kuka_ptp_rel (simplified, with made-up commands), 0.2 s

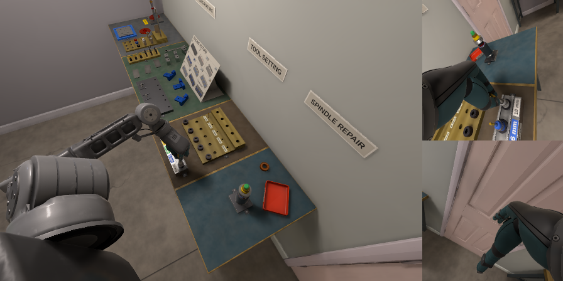R joints -1 70 49 135 85 -107 31, 344 -400 484, 0 0 -100, 100 0 0, 96, tips 15 -12 123, 21 106 124, 4 106 125, -13 107 122. L joints -46 31 43 119 84 -79 -70, 250 457 103, 0 0 -100, -61 79 0, 0, tips 15 -34 125, 17 -52 126, 6 -44 68, -10 -42 60. Torso joints 689. Base. Head 63 56. Camera 192 64 783, 25 50 -83, 89 -45 0

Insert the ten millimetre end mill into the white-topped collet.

L: PTP_REL {A1 0.20, A2 -0.06, A3 -0.56, A4 -0.66, A5 -0.26, A6 0.38, A7 -0.54}
